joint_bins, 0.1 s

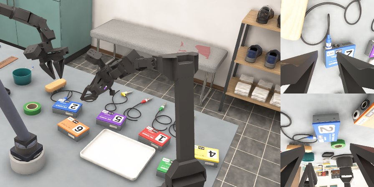R joints 50 21 98 54 45 -87, 297 -4 100, -17 69 -70, -97 -23 2, 66. L joints 41 8 107 23 56 -143, 325 151 102, -7 -37 -93, 15 -92 36, 28. Camera -539 -584 748, 77 34 -53, 45 -89 9

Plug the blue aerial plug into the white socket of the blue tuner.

done
